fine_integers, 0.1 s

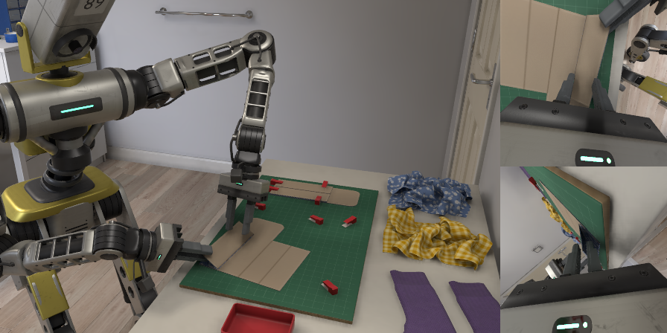R 394 127 37, 33 88 -35, -47 -17 -87, 13. L 376 237 53, 11 -29 -95, -94 -34 0, 34. Base. Camera 1141 -407 638, -69 61 -39, 67 75 0
39364,12675,3671,-17960,7097,199,1294,37597,23740,5262,24027,-16866,3862,3350,0,0,0

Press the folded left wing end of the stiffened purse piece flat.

39381,12665,3672,-17976,7093,183,1838,37652,23740,5195,24020,-16870,3888,3348,6,-8,-3
